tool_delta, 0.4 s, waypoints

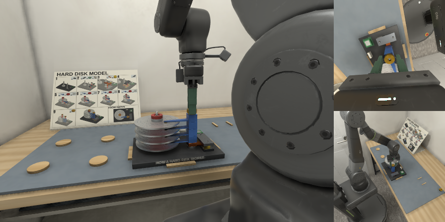R 70 112 476, 0 100 -1, -6 -1 -100, 37. Base. Camera 261, -1 24 97, 100 3 0

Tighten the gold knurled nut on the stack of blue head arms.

R501500500500500402500 B500500500
